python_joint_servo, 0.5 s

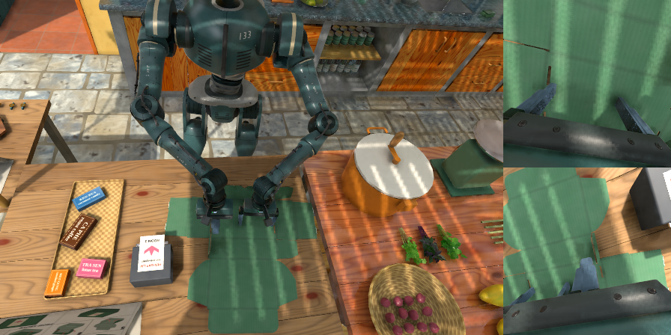R joints 70 2 -85 52 60 -67 53, 604 12 105, 30 6 -95, 2 -100 -6, 0. L joints 59 27 -84 72 60 -68 49, 529 159 16, 13 0 -99, 1 -100 0, 110. Torso joints 485. Base. Camera 991 22 1023, -57 10 -81, 0 99 12
right.servo_j([1.221, 0.029, -1.488, 0.905, 1.043, -1.177, 0.929])
right.gripper.move(0.000)
left.servo_j([1.025, 0.478, -1.468, 1.253, 1.049, -1.194, 0.860])
left.gripper.move(0.110)
torso.move(0.485)
base.move(0.000, 0.000, 0.000)

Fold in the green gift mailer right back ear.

right.servo_j([1.220, -0.010, -1.500, 0.985, 1.051, -1.323, 1.012])
left.servo_j([1.012, 0.467, -1.474, 1.226, 1.044, -1.174, 0.858])
